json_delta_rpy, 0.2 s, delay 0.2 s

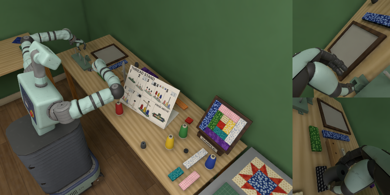R 508 48 172, 0 -1 -100, 78 63 -1, 28, tips 13 19 104, 20 60 105, 5 60 105. L 548 503 151, 0 0 -100, -100 1 0, 27, tips 13 -20 105, 20 -59 106, 5 -59 105. Base. Camera -60 -1133 1287, 43 54 -72, 78 -63 1

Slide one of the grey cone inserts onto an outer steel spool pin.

{"right": {"position": {"x": 4.2, "y": 36.9, "z": -11.2}, "rotation": {"roll": 0.2, "pitch": -0.2, "yaw": 3.4}, "grip": 0.17}}
